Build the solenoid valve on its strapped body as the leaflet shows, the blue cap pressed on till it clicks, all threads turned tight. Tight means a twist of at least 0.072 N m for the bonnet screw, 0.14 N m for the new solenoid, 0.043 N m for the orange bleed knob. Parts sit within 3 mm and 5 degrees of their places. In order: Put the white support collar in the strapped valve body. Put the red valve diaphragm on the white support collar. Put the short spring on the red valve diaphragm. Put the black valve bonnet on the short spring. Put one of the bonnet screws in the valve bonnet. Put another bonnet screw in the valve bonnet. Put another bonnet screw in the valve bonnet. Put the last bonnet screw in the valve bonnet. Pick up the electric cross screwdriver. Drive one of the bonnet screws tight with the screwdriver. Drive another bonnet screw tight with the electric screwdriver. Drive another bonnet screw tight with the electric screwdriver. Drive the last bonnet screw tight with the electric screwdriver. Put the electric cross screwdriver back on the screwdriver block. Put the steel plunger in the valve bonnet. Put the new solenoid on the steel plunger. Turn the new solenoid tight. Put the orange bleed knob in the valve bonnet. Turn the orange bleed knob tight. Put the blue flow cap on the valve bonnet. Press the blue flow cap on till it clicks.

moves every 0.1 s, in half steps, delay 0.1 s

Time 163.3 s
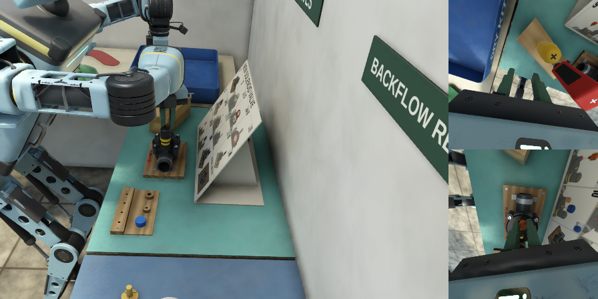C532 R464647512501600500599499517015e455587436 L448630579500600500522500403037e420589650

R499502501501610501500e500494503
R499502501501610501500
R500502503500612500500
R501502501500612500500e500496503
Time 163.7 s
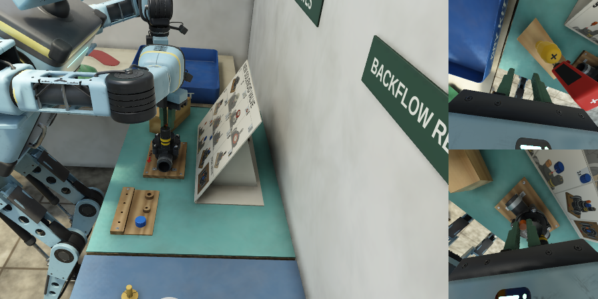C532 R464647512500600500585500448015e455586436 L448630579500600500522500403037e420589650

R501502501501612499500
R501502501501612499500e499492499
R501502501501610499500
R501502501500610500500e499490499
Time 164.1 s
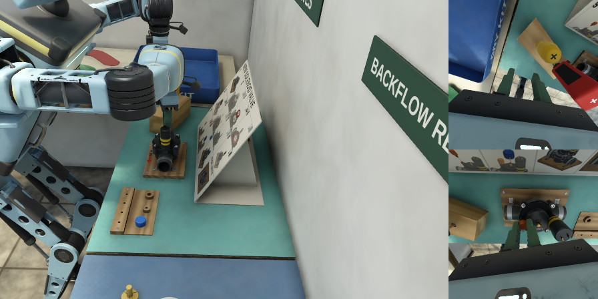C532 R464647512500600500508500400015e455584436 L448630579500600500522499403037e420588650

R501502501501610501500
R501502501501612499500e499490496
R501502499501612499500
R501502499500608500500e499490499
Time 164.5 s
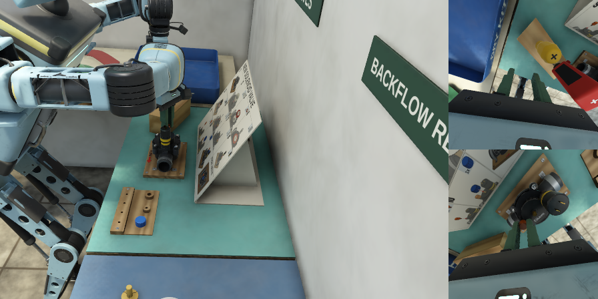C532 R464647512500600500432500427015e455583436 L448630579500600500522500403037e420589650

R501502499500588500500
R501502499500564500500
R501502499500534500500
hold
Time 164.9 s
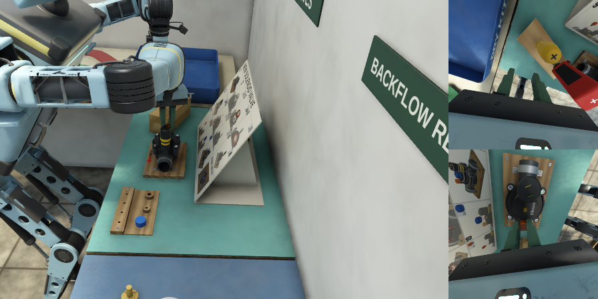C532 R464647512500600500406500466015e455581437 L448630579500600500522499403037e420588650

hold
R501502499500500500510
R501502499500500500507
hold
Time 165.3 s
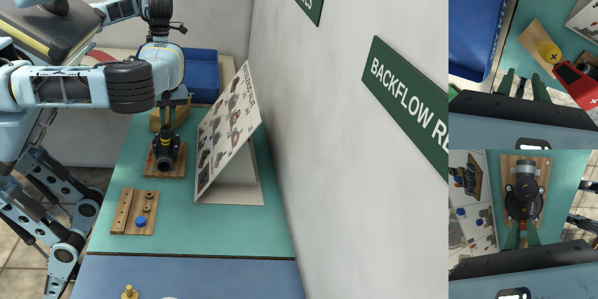C532 R464647512500600500405500468021e455581437 L448630579500600500522500403037e420588650

hold
R499498501500496500500
R499498501500476500500
R500500500500450500500
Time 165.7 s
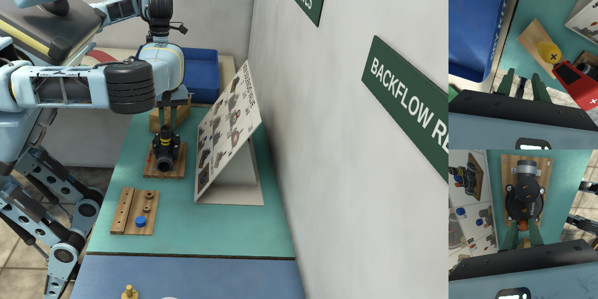C532 R464647512500600500408500461022e455582437 L448630579500600500522500403037e420588650

R500500500500420500500e500502497
R500500500500398500500
R500500500500388500500
R500500500500386500500e501510499
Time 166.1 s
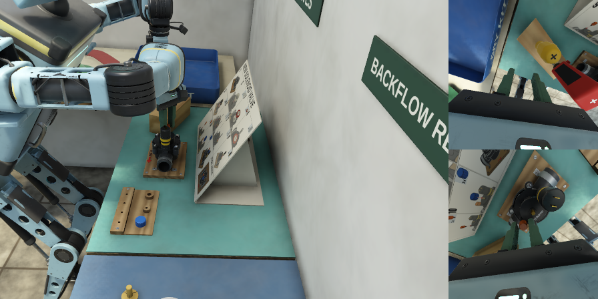C532 R464647512500600500445500416022e455583436 L448630579500600500522500403037e420588650

R500500500500386500500
R500500500500384500500e500504497
R500500500500384500500
R500500500500386500500
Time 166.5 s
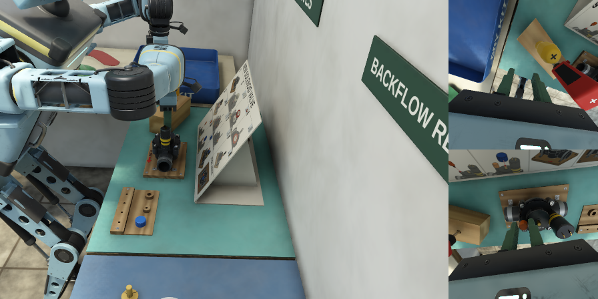C532 R464647512500600501528501404022e455585436 L448630579500600500522499403037e420589650

R500502500500386500500e500506497
R500500500499386499500
R500500500499386499500
R499500499500384500500
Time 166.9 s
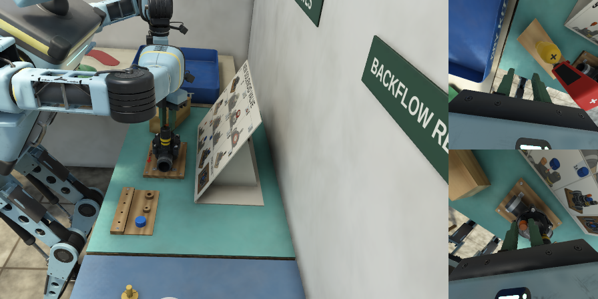C532 R464647512500600500595500468022e455587436 L448630579500600500522500403037e420588650

R501500499500384500500e500502497
R500500500500386500500
R500500500500386500500
R500498500500386500500e500502500
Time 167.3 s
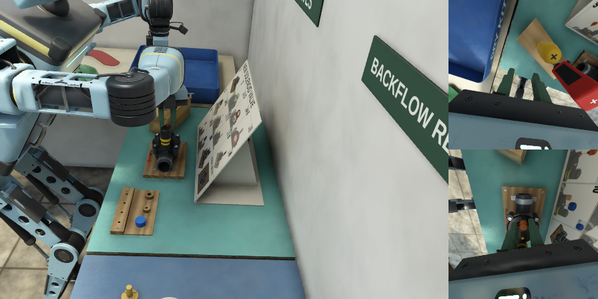C532 R464647512500600501586500551022e455588436 L448630579500600500522499403037e420589650

R500500500500386500500
R500500500500384500500
R500502500500386500500e500504497
R500500500500386500500
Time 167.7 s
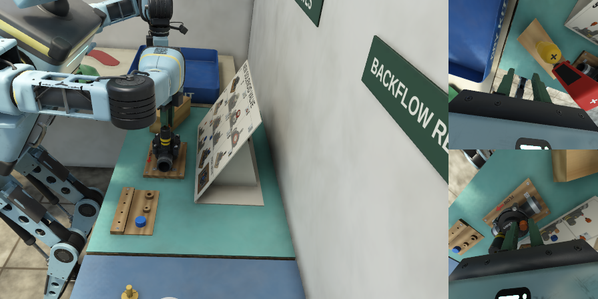C532 R464647512500600500528500596022e455589436 L448630579500600500522500403037e420588650

R500500500499386499500
R500500500501384499500e500504500
R501500501500384500500
R501500499500392500486
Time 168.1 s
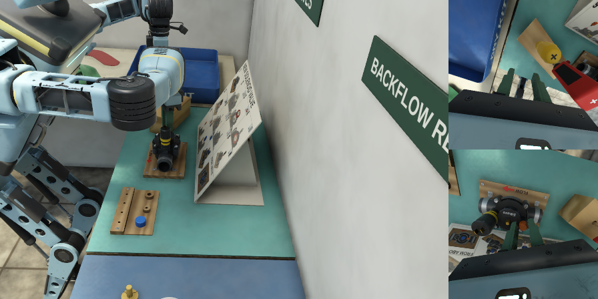C532 R464647512500600500437500578022e455590436 L448630579500600500522500403037e420589650

R500500500500418500500
R500500500500450500500
R500500500500478500500
R500500500500498500500e500492503
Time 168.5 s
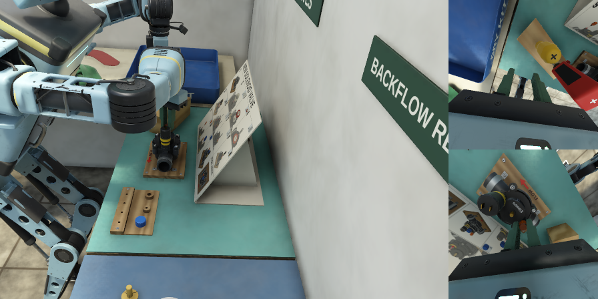C532 R464647512500600500411500546014e456591436 L448630579500600500522500403037e420589650

R500500500500522500500
R500500500500548500500
R500500500500578500500
R500500500500602500500e500494503
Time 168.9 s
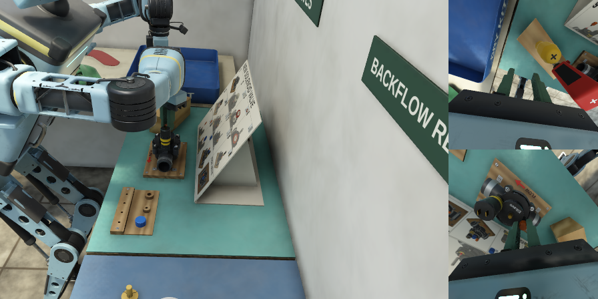C532 R464647512500600500431500573014e455590436 L448630579500600500522500403037e420589650

R500500500500612500500
R500500500500612500500
R500500500500612500500e500494503
R500500500500614500500
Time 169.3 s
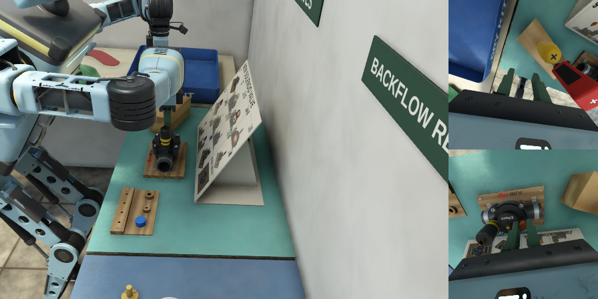C532 R464647512500600500508500600014e455589436 L448630579500600500522500403037e420588650

R500500500500614500500e500492503
R500500500500614500500
R500500500500614500500
R500500500500612500500e499492496
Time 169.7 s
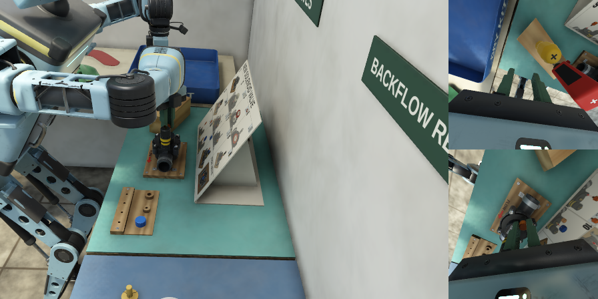C532 R464647512500600500580500560014e455589436 L448630579500600500522500403037e420589650

R500500500500612500500
R500500500500614500500
R500500500500614500500e500492503
R500500500500612500500
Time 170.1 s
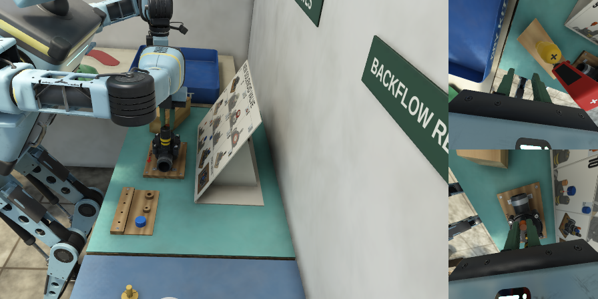C532 R464647512500600500598500480014e455587436 L448630579500600500522500403037e420588650

R500500500500612500500
R500500500500614500500e499492496
R500500500500614500500
R500500500500614500500e499488499
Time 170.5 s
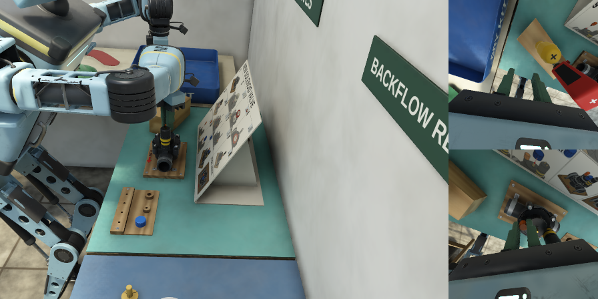C532 R464647512500600500550500413014e455585436 L448630579500600500522500403037e420588650

R500500500500612500500
R500500500500612500500
R500500500500614500500e499488499
R500500500500614500500
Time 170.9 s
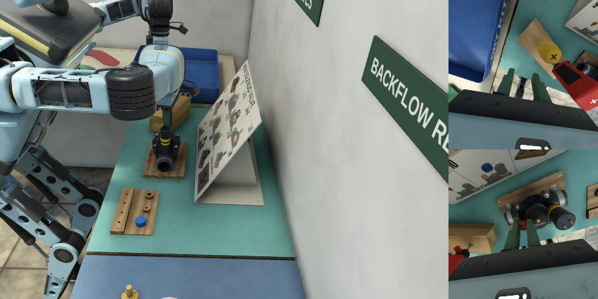C532 R464648512500600500468500405014e455584436 L448630579500600500522500403037e420588650

R500500500500614500500
R500500500500608500500e500494503
R500500500500590500500
R500500500500566500500
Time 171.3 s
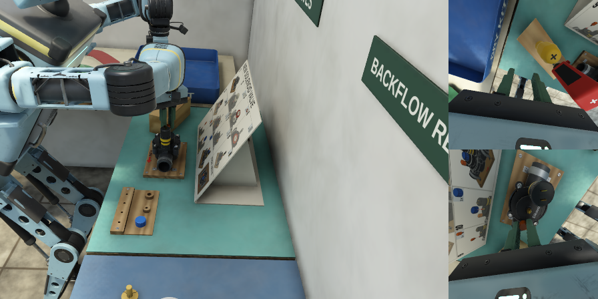C532 R464648512500600500411500455014e455582436 L448630579500600500522500403037e420589650

R500500500500534500500
hold
R500500500500502500500
hold
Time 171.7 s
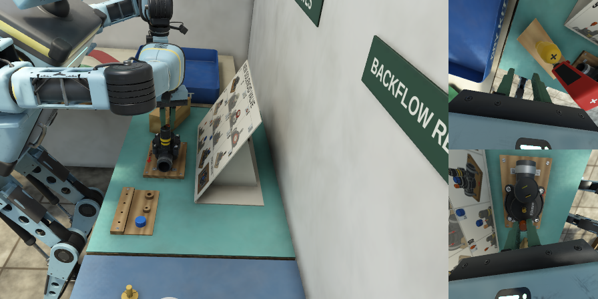C532 R464648512500600500405500469014e455582436 L448630579500600500522500403037e420589650

hold
R500500500500500500510
R500500500500500500507
hold
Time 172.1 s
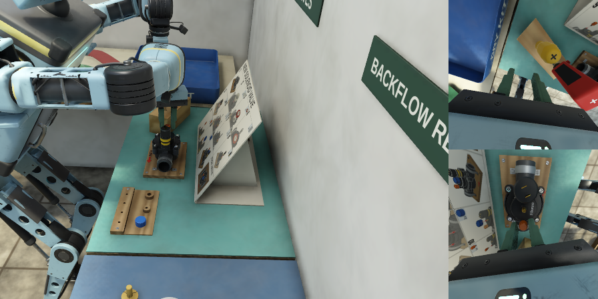C532 R464648512500600500405500469024e455582436 L448630579500600500522500403037e420589650

hold
R500500500500496500500
R500500500500476500500
R500500500500450500500e500498503
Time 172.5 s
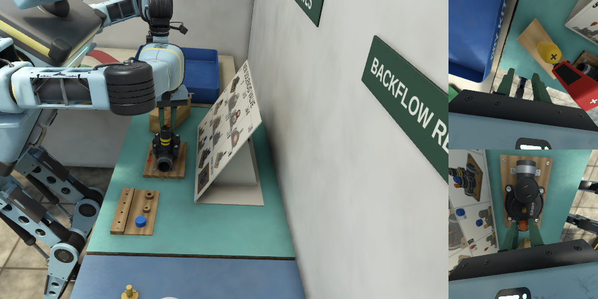C532 R464647512500600500407500462021e455582436 L448630579500600500522500403037e420589650

R500500500500420500500
R500500500500398500500
R500502500500388500500e501510499
R501500501500386500500
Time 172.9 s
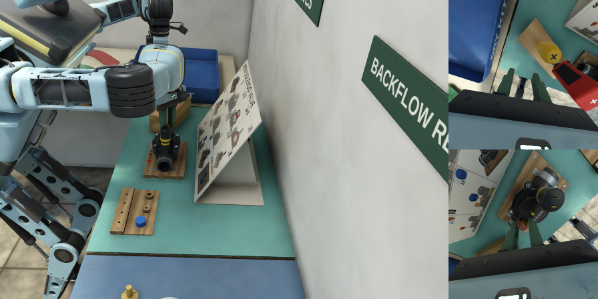C532 R464648512500600500444500417021e455583436 L448630579500600500522500403037e420589650

R500500500500384500500
R500500500500384500500e500504497
R500500500500384500500
R500498500500386500500
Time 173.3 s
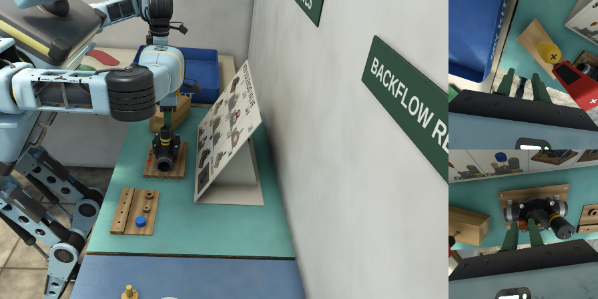C532 R464648512500600500537500407021e455585436 L448630579500600500522499403037e420588650

R500500500500386500500e500504497
R500500500500384500500
R500500500500384500500
R500500500500386500500
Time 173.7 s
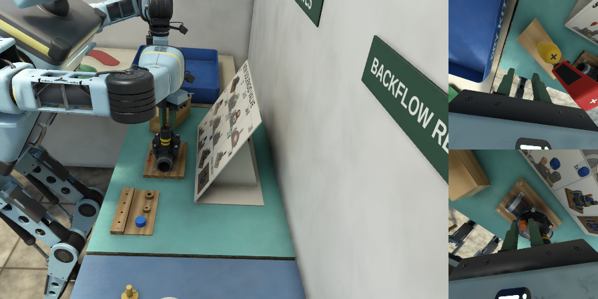C532 R464648512500600500591500458021e455586436 L448630579500600500522500403037e420588650

R500500500500386500500e500502497
R500500500500384500500
R500500500500384500500
R500500500501386499500e500502500
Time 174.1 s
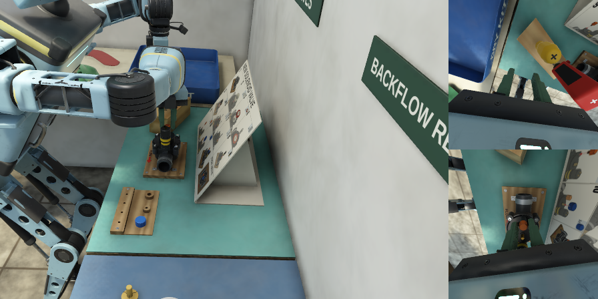C532 R464647512500600500586500551021e455589436 L448630579500600500522500403037e420589650

R500500500501386499500
R499500499499384499500
R500500500499384499500e500502500
R500500500500386500500
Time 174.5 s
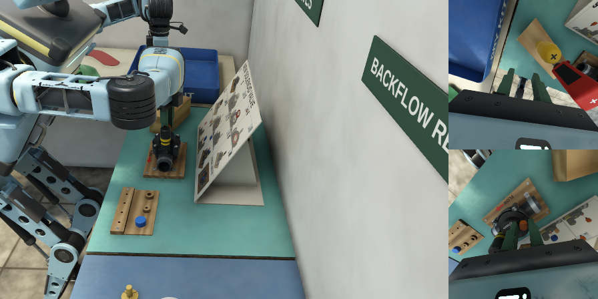C532 R464648512500600500518500598021e455589436 L448630579500600500522500403037e420589650

R500500500500386500500
R500502500500384500500e500504497
R501500501500384500500
R500500500500390500487
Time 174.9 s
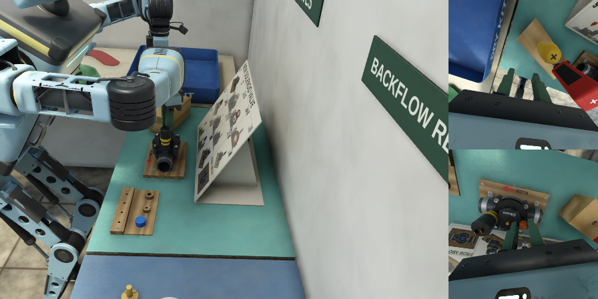C532 R464648512500600500437500578021e455590436 L448630579500600500522500403037e420589650

R500500500500418500500
R500500500500452500500
R500500500500478500500
R500500500500498500494
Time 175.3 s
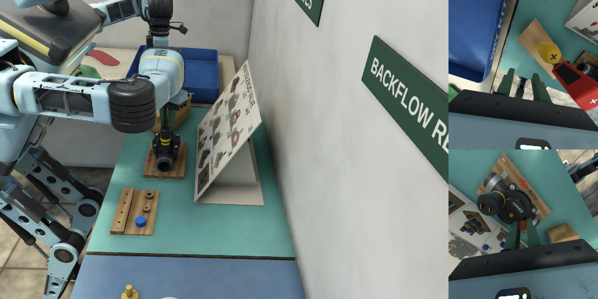C532 R464648512500600500411500546015e456591436 L448630579500600500522500403037e420589650

R500500500500524500500e500492503
R500500500500548500500
R500500500500578500500
R500500500500600500500e500496500
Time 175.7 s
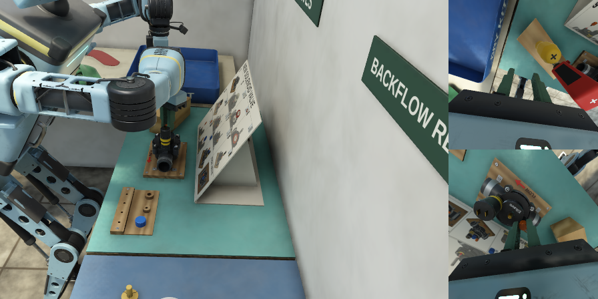C532 R464648512500600500431500573015e455590436 L448630579500600500522500403037e420588650

R500500500500610500500
R500500500500614500500e500494503
R500500500500614500500
R500500500500612500500e500494503
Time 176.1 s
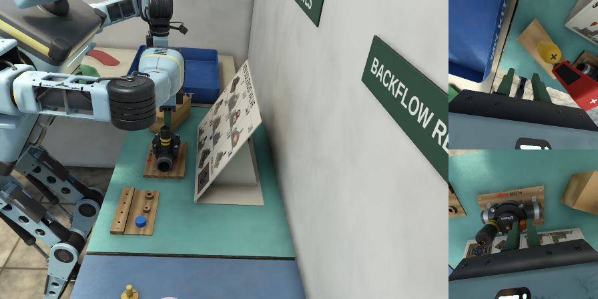C532 R464648512500600500498500600015e455590436 L448630579500600500522499403037e420589650

R500500500500612500500
R500500500500614500500e500494503
R499500501500614500500
R499500501500612500500e500492503
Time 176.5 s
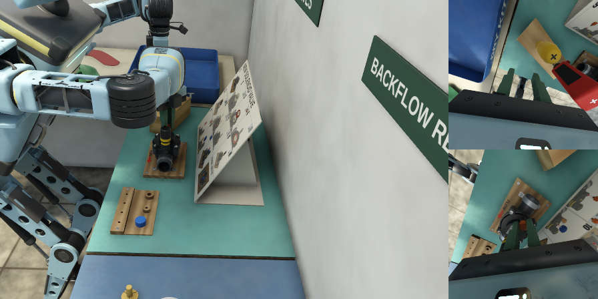C532 R464648512500600500580500560015e455588436 L448630579500600500522500403037e420589650

R499500501500612500500
R500500500500614500500
R500500500501614499500e499494496
R500500500501612499500
